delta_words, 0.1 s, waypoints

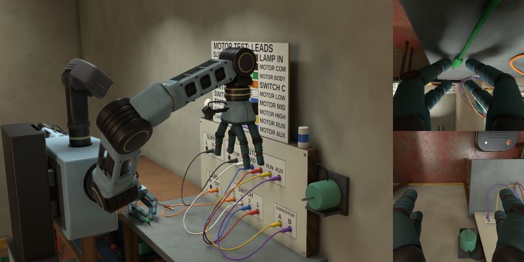R 90 307 1183, 0 100 0, -46 0 89, 112, tips 19 -66 131, 19 66 131, -19 66 131, -19 -66 131. L -195 662 1733, 48 64 -60, 78 1 63, 19, tips 19 17 131, 19 -18 131, -19 -18 131, -19 18 131. Base. Camera 691, -1 20 98, 100 3 0

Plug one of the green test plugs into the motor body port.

R right 0i500500500m500500500r500500500 L right 1 down 5 tipaway 0 close 6t500497499i500505499m500504499r500496499 B500500499
